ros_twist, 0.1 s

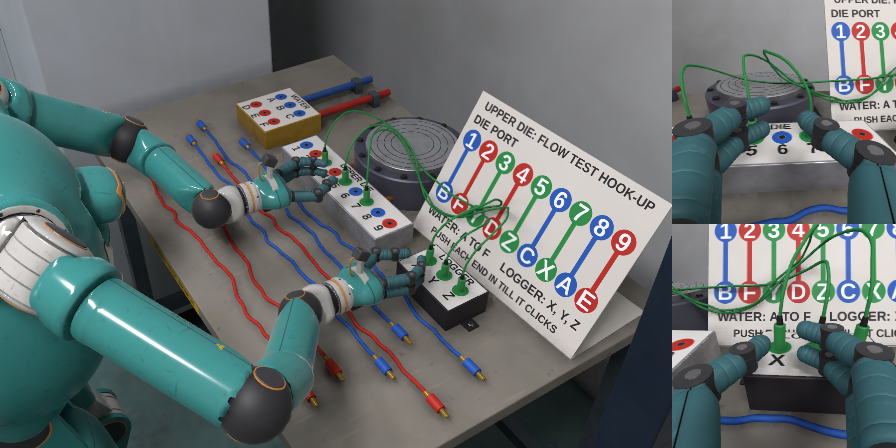R 601 -279 942, 100 7 -4, 7 -100 4, 21, tips 0 -20 145, 12 18 146, -12 18 146. L 578 -24 979, 100 -5 -2, -5 -100 -6, 23, tips 0 21 145, 12 -19 147, -12 -19 147. Base. Camera -18 -1030 1830, 40 65 -64, 85 -53 0

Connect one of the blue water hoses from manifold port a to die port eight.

right_twist: {linear: {x: -0.085, y: -0.017, z: 0.024}, angular: {x: -0.37, y: 0.41, z: 0.64}}
right_gripper: {position: 0.021}
right_thumb: {thumb_x: 0.000, thumb_y: 0.000, thumb_z: 0.000}
right_index: {index_x: 0.000, index_y: 0.000, index_z: 0.000}
right_middle: {middle_x: 0.000, middle_y: 0.000, middle_z: 0.000}
left_twist: {linear: {x: -0.092, y: 0.196, z: 0.037}, angular: {x: 0.25, y: -0.21, z: -0.72}}
left_gripper: {position: 0.023}
left_thumb: {thumb_x: 0.000, thumb_y: 0.000, thumb_z: 0.000}
left_index: {index_x: 0.000, index_y: 0.000, index_z: 0.000}
left_middle: {middle_x: 0.000, middle_y: 0.000, middle_z: 0.000}
cmd_vel: {linear: {x: 0.000, y: 0.000}, angular: {z: 0.00}}
